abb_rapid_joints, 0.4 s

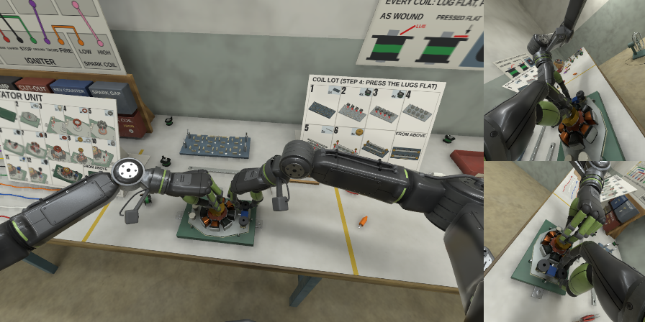R joints 62 41 -76 109 72 -54 -6, 429 -48 862, 1 2 -100, 34 94 2, 16, tips 10 28 124, 24 57 125, 8 61 125, -10 42 56, -22 42 51. L joints 52 43 -67 98 120 -48 -68, 422 31 884, -2 -48 -88, 3 88 -48, 0, tips 16 -47 122, 24 -51 126, 6 -48 124, -10 -42 58, -22 -41 53. Torso joints 407. Base. Head -6 46. Camera 103 -8 1377, 69 -7 -72, -10 -100 0
T_ROB_R: MoveAbsJ [62.3,41.1,-76.0,109.4,72.3,-54.3,-5.6], vmax, fine, tool0;
T_ROB_R: g_MoveTo 16.4;
T_ROB_R: Set_thumb [9.7,27.9,123.6];
T_ROB_R: Set_index [23.9,57.2,125.0];
T_ROB_R: Set_middle [8.0,61.4,125.3];
T_ROB_R: Set_ring [-10.4,42.3,55.9];
T_ROB_R: Set_little [-22.1,41.8,50.7];
T_ROB_L: MoveAbsJ [52.1,43.4,-67.1,97.6,120.5,-47.7,-67.8], vmax, fine, tool0;
T_ROB_L: g_MoveTo 0.0;
T_ROB_L: Set_thumb [15.7,-47.3,122.4];
T_ROB_L: Set_index [23.9,-51.1,125.9];
T_ROB_L: Set_middle [6.2,-47.8,124.3];
T_ROB_L: Set_ring [-9.7,-42.1,57.5];
T_ROB_L: Set_little [-21.8,-41.0,52.7];
Set_torso [406.5];
Set_base [0.0,0.0,0.0];
Set_head [-5.7,45.8];

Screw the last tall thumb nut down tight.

T_ROB_R: MoveAbsJ [61.6,41.0,-75.8,111.7,65.0,-55.7,5.5], vmax, fine, tool0;
T_ROB_R: g_MoveTo 0.7;
T_ROB_R: Set_thumb [22.7,58.9,111.6];
T_ROB_R: Set_index [20.5,43.1,119.0];
T_ROB_R: Set_middle [5.7,44.0,116.4];
T_ROB_R: Set_ring [-10.4,43.0,55.9];
T_ROB_R: Set_little [-21.7,41.8,50.6];
T_ROB_L: MoveAbsJ [51.9,43.4,-67.3,97.5,120.3,-47.8,-67.9], vmax, fine, tool0;
T_ROB_L: Set_thumb [16.5,-52.1,120.6];
T_ROB_L: Set_index [22.5,-45.6,123.4];
T_ROB_L: Set_middle [6.0,-45.4,123.0];
T_ROB_L: Set_ring [-9.8,-42.2,57.3];
T_ROB_L: Set_little [-21.5,-41.0,52.8];
Set_head [-5.7,45.9];
